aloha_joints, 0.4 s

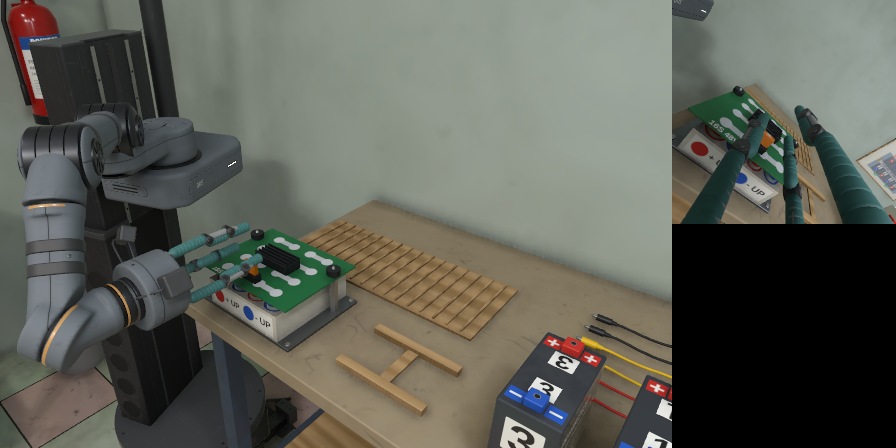R joints 86 -30 73 69 -2 144 -116, 405 -255 146, 29 96 -4, 3 3 100, 48. Torso joints 751. Base. Camera 816 -867 563, -33 82 -46, 93 37 0
[1.508, -0.516, 1.278, 1.209, -0.033, 2.513, -2.023, 0.37, 0.751, 0.000, 0.000, 0.000]

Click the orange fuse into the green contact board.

[1.508, -0.510, 0.838, 1.248, -0.085, 2.359, -1.668, 0.37, 0.751, 0.000, 0.000, 0.000]
